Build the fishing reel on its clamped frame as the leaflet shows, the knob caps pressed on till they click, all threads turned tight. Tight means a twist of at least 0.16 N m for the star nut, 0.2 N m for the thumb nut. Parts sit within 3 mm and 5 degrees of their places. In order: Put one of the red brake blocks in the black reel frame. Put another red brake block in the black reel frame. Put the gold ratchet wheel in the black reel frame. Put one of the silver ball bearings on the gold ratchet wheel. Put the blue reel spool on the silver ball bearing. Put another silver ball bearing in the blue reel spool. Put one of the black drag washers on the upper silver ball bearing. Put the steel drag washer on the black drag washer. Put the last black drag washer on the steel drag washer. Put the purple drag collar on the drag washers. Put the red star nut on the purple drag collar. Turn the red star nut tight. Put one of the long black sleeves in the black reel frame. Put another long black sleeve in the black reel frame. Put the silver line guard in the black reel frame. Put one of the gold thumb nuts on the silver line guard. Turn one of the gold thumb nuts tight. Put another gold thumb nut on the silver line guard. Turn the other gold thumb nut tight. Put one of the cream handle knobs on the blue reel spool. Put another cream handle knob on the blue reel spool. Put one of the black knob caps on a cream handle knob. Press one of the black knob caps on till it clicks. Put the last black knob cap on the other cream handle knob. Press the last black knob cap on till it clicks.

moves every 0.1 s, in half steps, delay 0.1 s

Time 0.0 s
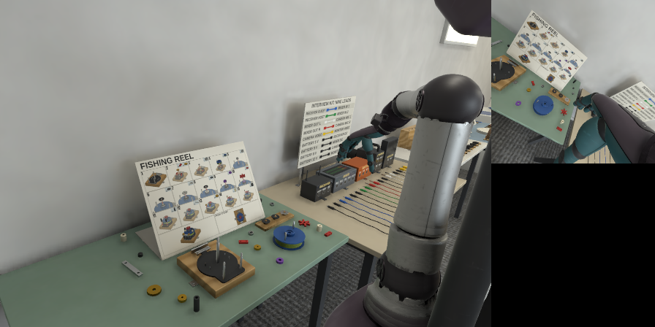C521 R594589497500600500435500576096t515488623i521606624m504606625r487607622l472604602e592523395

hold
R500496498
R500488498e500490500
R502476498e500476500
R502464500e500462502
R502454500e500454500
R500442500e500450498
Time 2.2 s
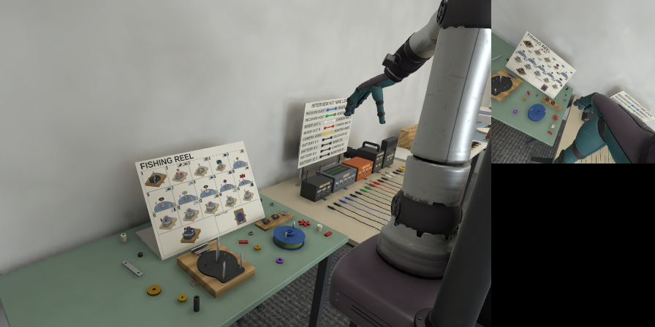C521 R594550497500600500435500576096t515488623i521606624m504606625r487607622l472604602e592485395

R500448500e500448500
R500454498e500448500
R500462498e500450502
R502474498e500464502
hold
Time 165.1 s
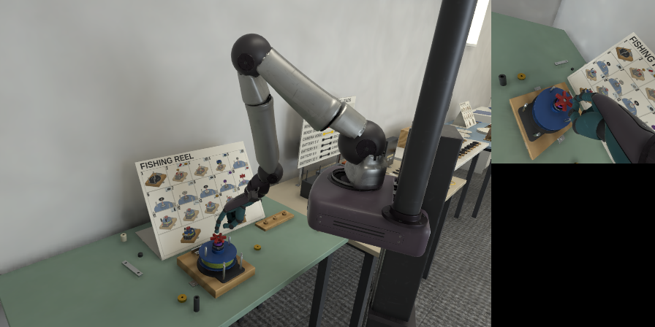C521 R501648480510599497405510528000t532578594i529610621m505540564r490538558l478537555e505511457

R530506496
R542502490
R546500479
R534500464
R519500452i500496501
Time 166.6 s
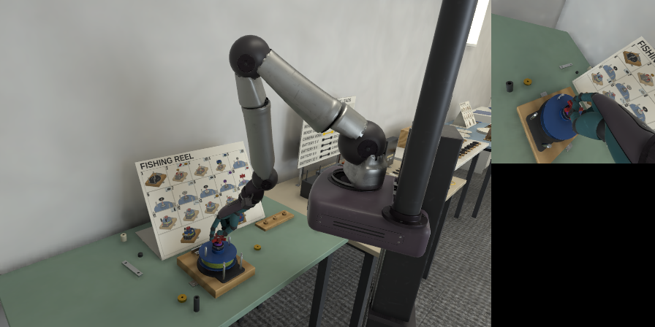C521 R497649474510599497404510528000t532578594i530607623m505540564r490538558l478537555e505511452

R540500534i498505498
R550498519
R552500501
R550500483i498498501
R538500466
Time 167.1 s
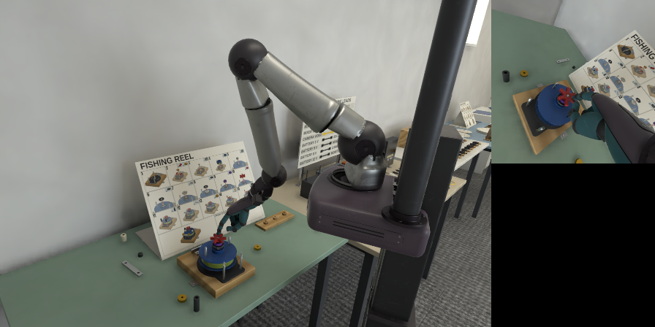C521 R505650479510599497404510528000t532578594i529615619m505540564r490538558l478537555e504513458

R525500454i499496502
R505500450i500495502
R485500450i501495502
R466500462i502496502
R452500477i502498501
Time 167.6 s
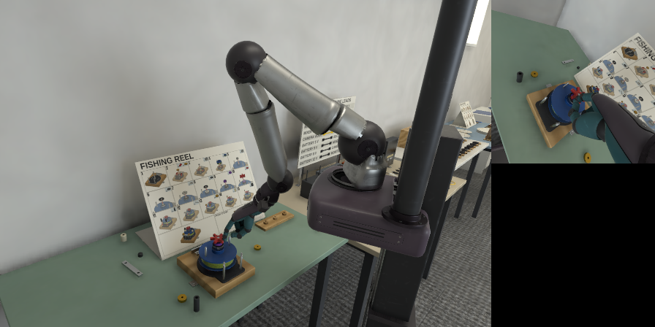C521 R507650470510599497405510529000t532578594i526609622m505540564r490538558l478537555e503514452

R450500499i503500500
R454500517i503499500
R466498534
R479498548i501502499
R499498552i500504498
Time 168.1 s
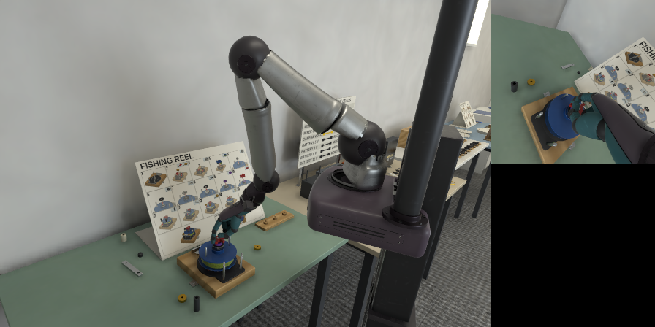C521 R497650472510599497404510528000t532578594i531604624m505540564r490538558l478537555e504511453

R517498550i499505498
R536500540i499507497e496510532
R550500525i498505498
R554500505i497503499
R552500487i497502500
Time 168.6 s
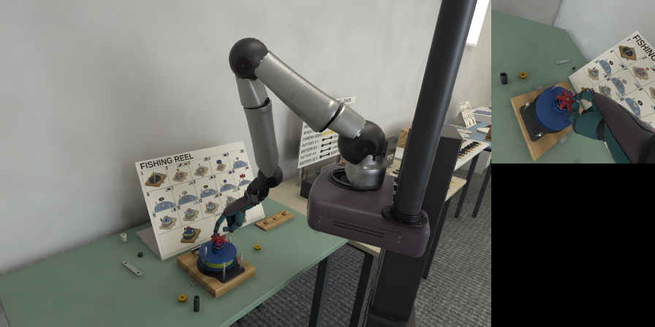C521 R503650480510599497404510528000t532578594i531614619m505540564r490538558l478537555e504513460

R542500470i497498501
R528500456i498495502
R509500450i500493503
R491500448i501493503
R480500458i502496502
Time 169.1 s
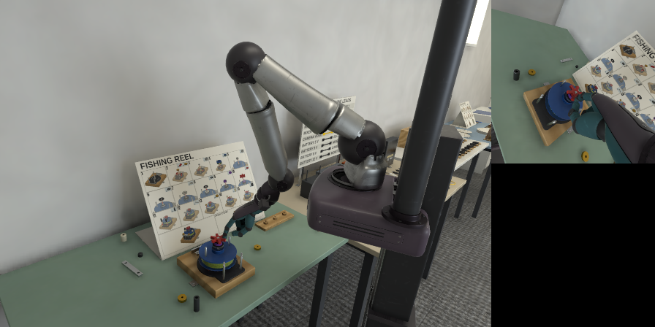C521 R508650472510599497405510529000t532578594i525610621m505540564r490538558l478537555e502515453

Ri502498501
Ri503500500
R498500498i503501500
Ri504502499
hold
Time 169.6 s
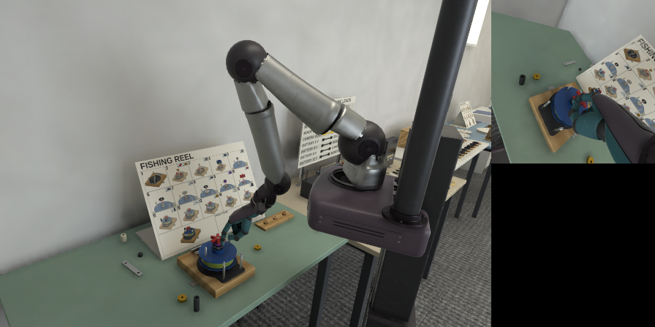C521 R506650468510599497405510528000t532578594i528607622m505540564r490538558l478537555e503514450

Ri502503499
R492498500i501503499
R474498500i501503499
R460498504i500503498
R456498516i500504498
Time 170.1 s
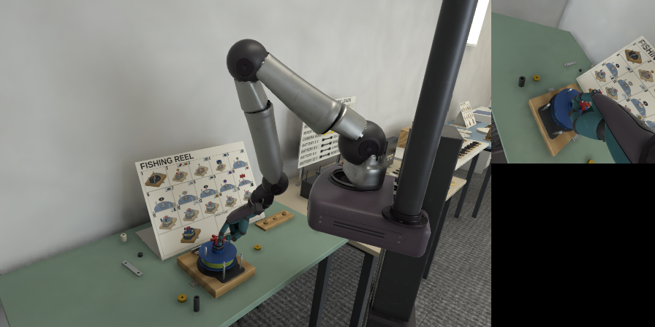C521 R503650468510599497405510528000t532578594i530608622m505540564r490538558l478537555e503513450

R464500532i500505498
R477500546i500504499
R497500552i499503499
R513498550
R532498540i498502499
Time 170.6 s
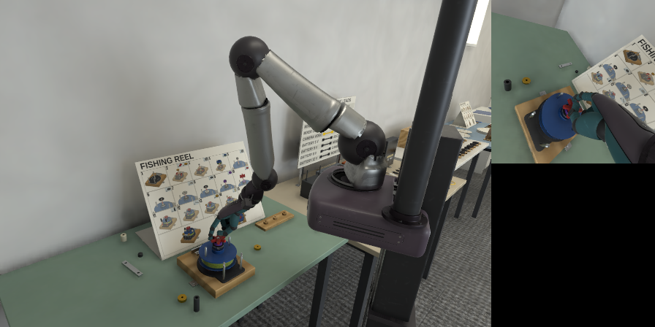C521 R498650477510599497404510528000t532578594i531612620m505540564r490538558l478537555e505512458

R544498526e496512526
R552500509i497500501e492516512
R552500491i497499501
R544500474i498497502
R532500460
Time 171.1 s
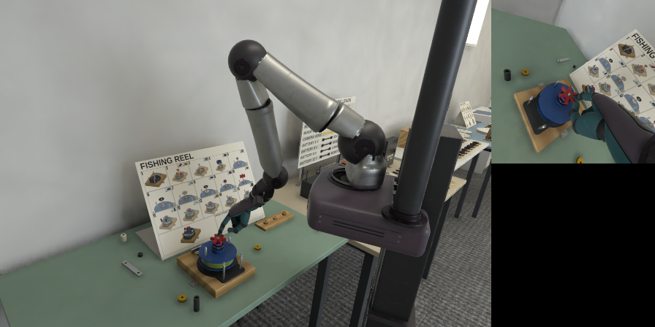C521 R506650479509600497405510528000t532578594i528616619m505540564r490538558l478537555e504514461

R515500452i500495502
R495502448i501495502
R474502456i502496501
R458500468i502496501
R450500487i503498500
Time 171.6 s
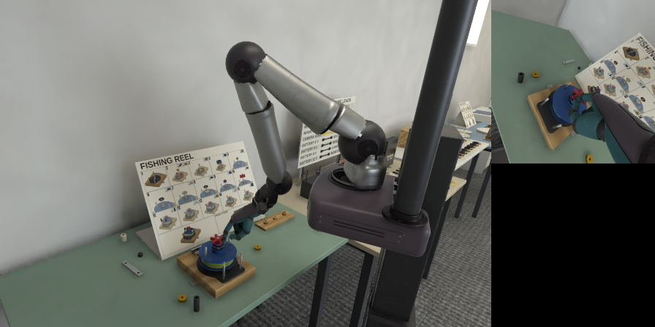C521 R506651469510599497405510529000t532578594i526608622m505540564r490538558l478537555e502515453

R450498507i503500500
R460498528i503502499
R472498542
R491500550i501504499
R509500552i499504499
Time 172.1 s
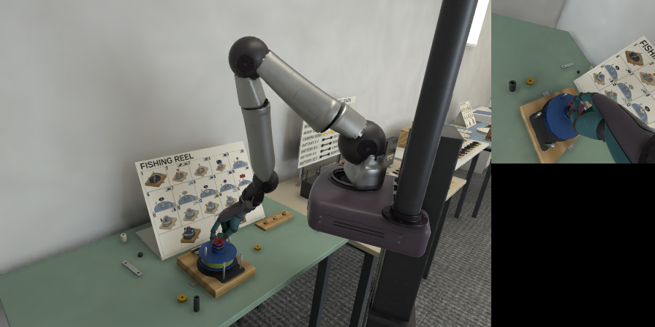C521 R497651474510599497404510528000t532578594i531605622m505540564r490538558l478537555e504512456

R518500542i499505498
R516498526i498504498
Ri498503499
Ri497501500
Ri497501500
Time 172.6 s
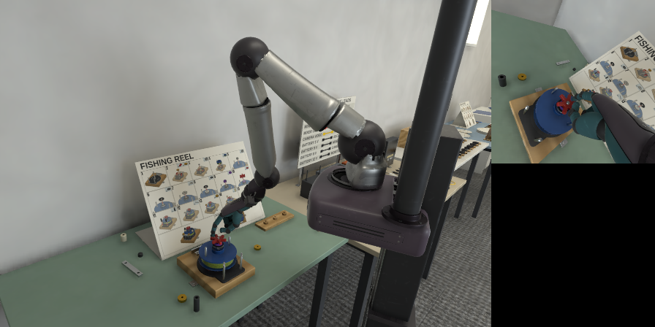C521 R499651479510599497404510528000t532578594i530613620m505540564r490538558l478537555e505512461

Ri498499501
Ri498498501
R506500502i498497502
R510500504i498496502
R514500504
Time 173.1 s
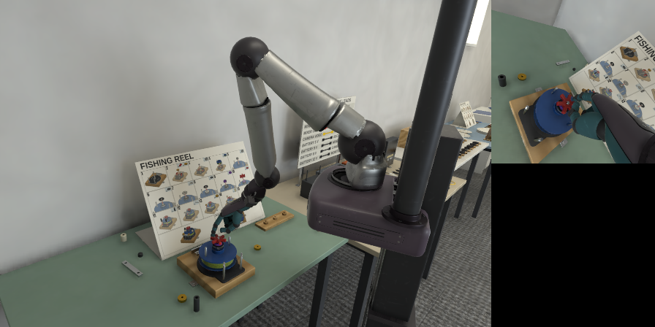C521 R499651479510599497404510528000t532578594i528612621m505540564r490538558l478537555e505512462

R516500504i499496501
R518500504
R518500504e496506498
R520498502i499494502e498506498
R520498502
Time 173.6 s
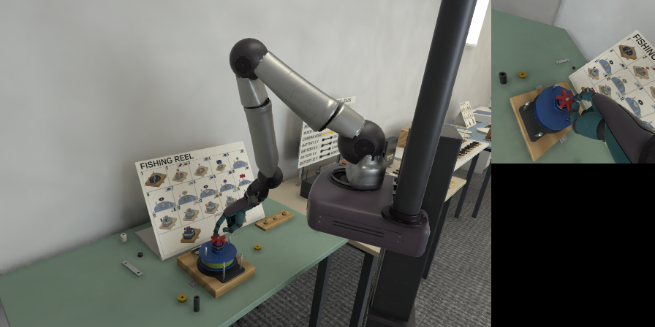C521 R502651480509600497404510528000t532578594i529615619m505540564r490538558l478537555e504513462

R522498500
R522500498
R524500496i497488505
R524498496i497485506
R524498494
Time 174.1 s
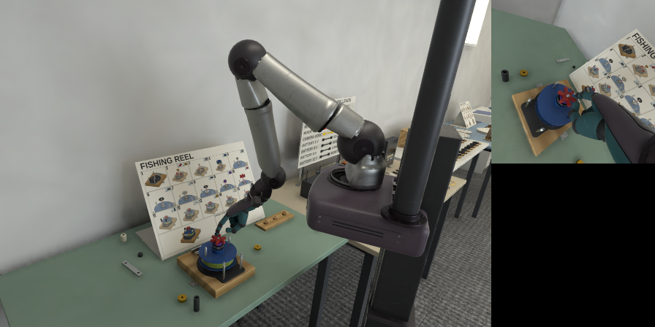C521 R504651479509600497405510528000t532578594i529619617m505540564r490538558l478537555e504514462

R524498492i498483507
R504498502500500500500i498481507
Ri498480508
Ri499478508
R508500502i498481506
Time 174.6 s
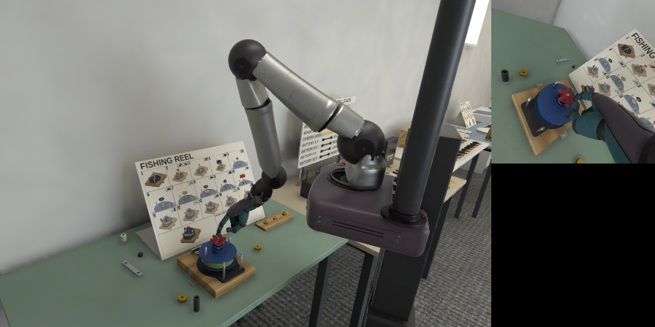C521 R504651480509600497405510528000t532578594i529616619m505540564r490538558l478537555e504513462

Ri498480506
Ri498479506
R512500500i497478506
R504500500i497478506
R494496500i497478506
R494482500i497478505
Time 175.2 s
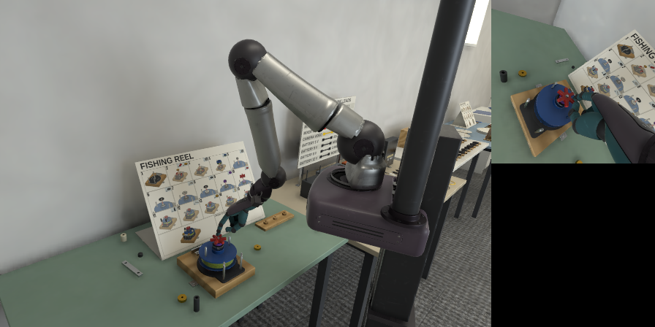C521 R503651480509600497405509528000t532578594i530612620m505540564r490538558l478537555e504513463

R500466500i497481504
R506452498
R508448498
R502464500i501510498
R500482502i502517496
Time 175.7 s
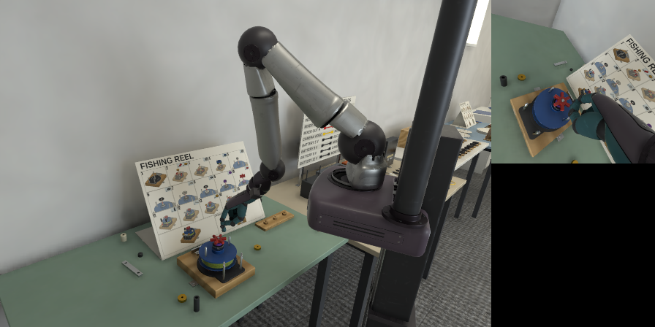C521 R502643480509600497405510528000t532578594i526591626m505540564r490538558l478537555e510505461

Ri502516496
hold
R502498500
hold
hold
hold
